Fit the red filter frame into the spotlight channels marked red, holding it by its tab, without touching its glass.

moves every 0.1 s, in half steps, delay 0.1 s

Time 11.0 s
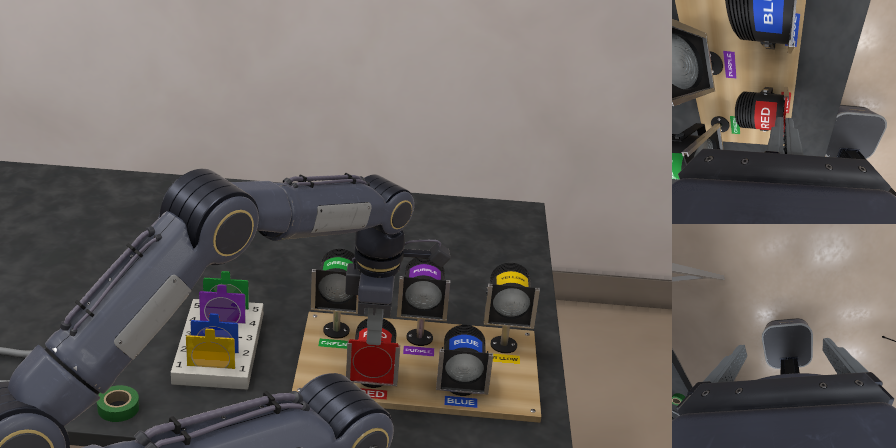C531 R507716427500600500490500400110e446643380 L522753585500600500490500400002e468670533

L500502498500500500524
hold
hold
hold
hold
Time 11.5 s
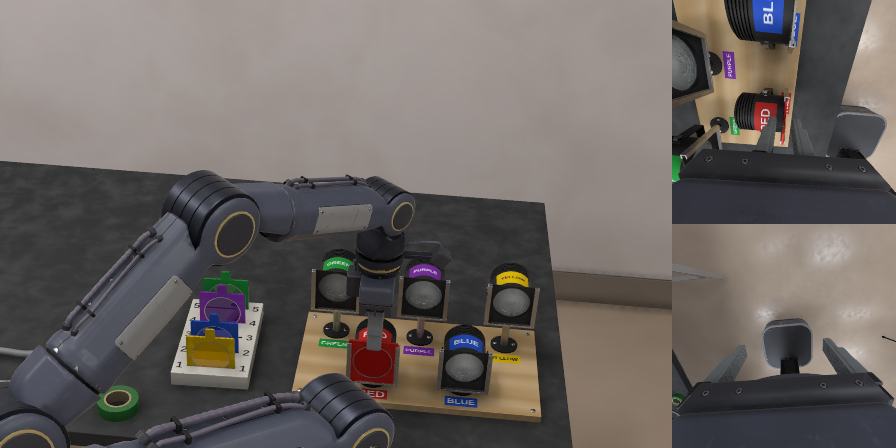C531 R507716428500600500490500400110e446643380 L523754585500600500491500400026e468670533

hold
L498490499
L498480499
L498462499
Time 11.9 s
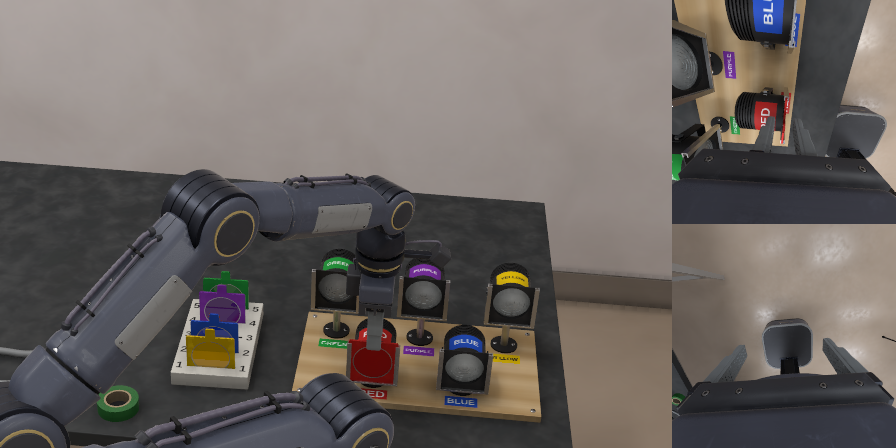C531 R507716427500600500490500400110e446643380 L523752585500600500490500400026e468670533

L497440497
L497428497
L498428499
L498444499
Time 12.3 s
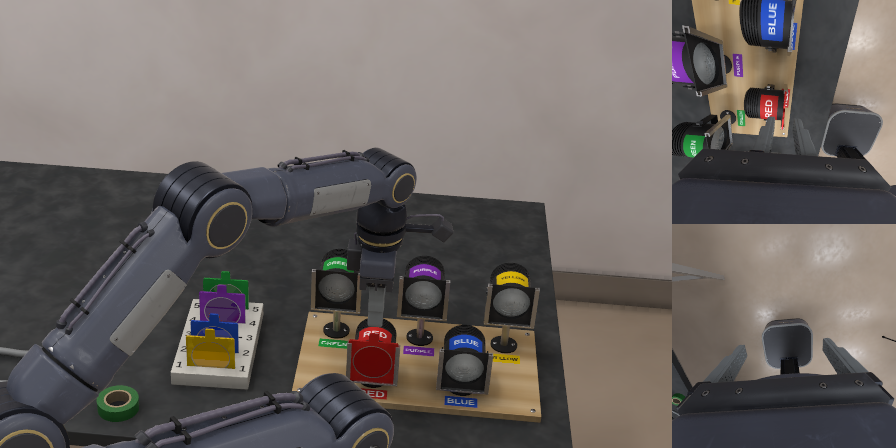C531 R507716427500600500490500400110e446643380 L522741585500600500491500400026e466667532

L498460499
L497476497
hold
hold
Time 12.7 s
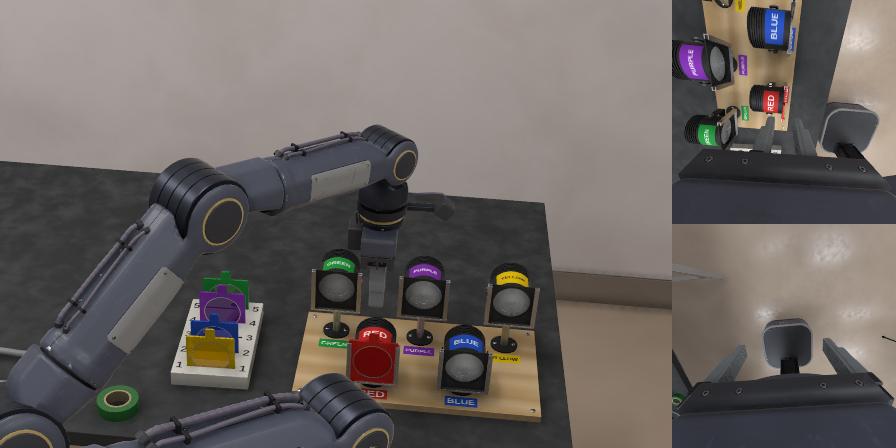C531 R507716427500600500490500400110e446643380 L522733585500600500490500400026e465665531

hold
hold
hold
hold
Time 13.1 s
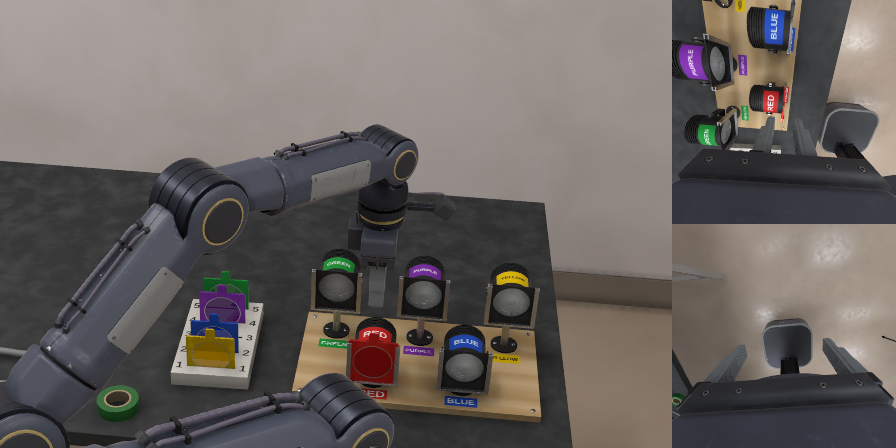C531 R507716427500600500490500400110e446643380 L522734585500600500490500400026e465665531

hold
hold
hold
hold
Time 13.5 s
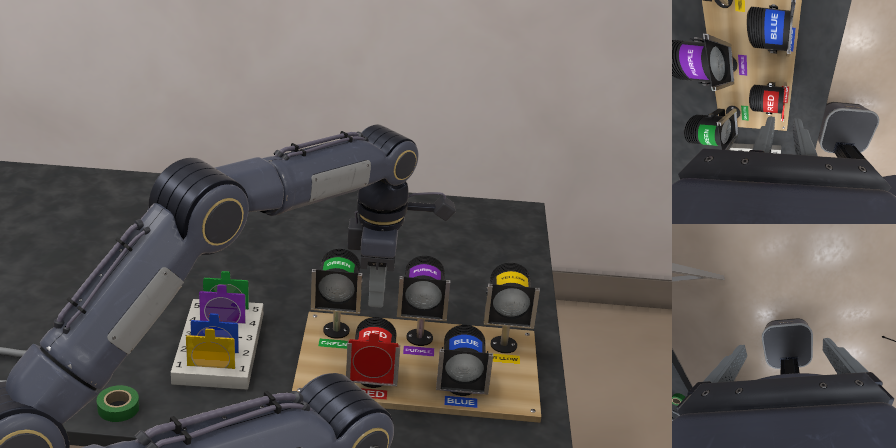C531 R507716427500600500490500400110e446643380 L522734585500600500490500400026e465665531

done
